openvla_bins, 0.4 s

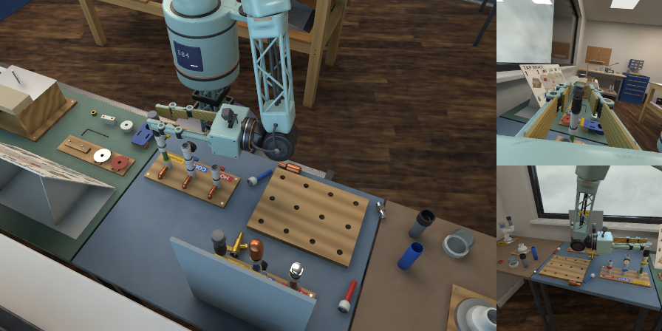R -241 -132 1023, -96 -19 18, 27 -77 57, 44. Base. Camera 977, -2 -60 -80

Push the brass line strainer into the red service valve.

168 142 112 90 161 139 38 128 128 128
